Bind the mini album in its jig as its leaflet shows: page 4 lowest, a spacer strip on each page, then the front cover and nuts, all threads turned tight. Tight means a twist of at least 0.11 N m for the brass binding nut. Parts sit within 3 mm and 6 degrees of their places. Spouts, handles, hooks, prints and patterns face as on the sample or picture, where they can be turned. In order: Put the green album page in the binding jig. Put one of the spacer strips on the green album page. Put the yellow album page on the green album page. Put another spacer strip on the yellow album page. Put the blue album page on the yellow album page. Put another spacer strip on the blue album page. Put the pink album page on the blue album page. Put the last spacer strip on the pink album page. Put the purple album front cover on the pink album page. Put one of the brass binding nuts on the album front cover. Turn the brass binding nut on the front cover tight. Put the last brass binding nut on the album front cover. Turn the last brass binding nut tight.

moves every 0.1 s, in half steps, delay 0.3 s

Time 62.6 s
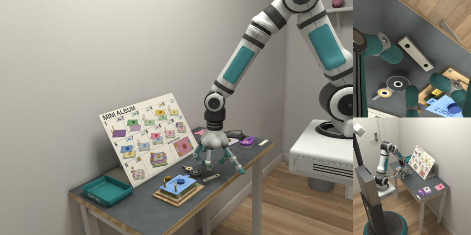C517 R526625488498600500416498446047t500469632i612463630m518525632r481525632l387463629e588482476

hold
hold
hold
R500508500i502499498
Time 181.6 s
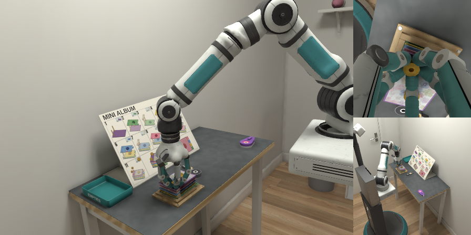C517 R488618454500600500487500599016t500484646i514496647m509513646r490513646l484495646e569494463

R502502501499608502500
R502502501499608502500
R502500501500608500500
R502500501498588499500
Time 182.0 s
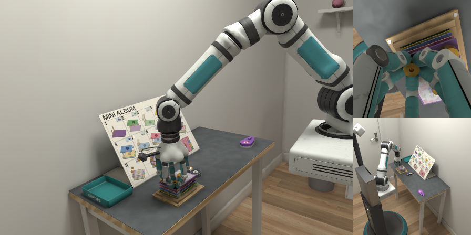C517 R488618454500600500561500579016t500484646i513496646m509513647r490514646l484495646e569494463

R503502499500546500500
R503502499500514500500
hold
hold
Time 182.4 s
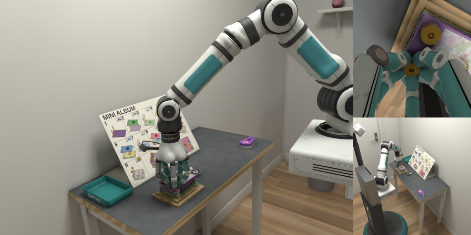C517 R488618454500600500595500532016t500484646i514496646m509513647r490514646l484495646e569494463

R502498501
hold
hold
hold
R502498501
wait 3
R503500499500498500500t500508496i493503496m493491494r506490494l508503496
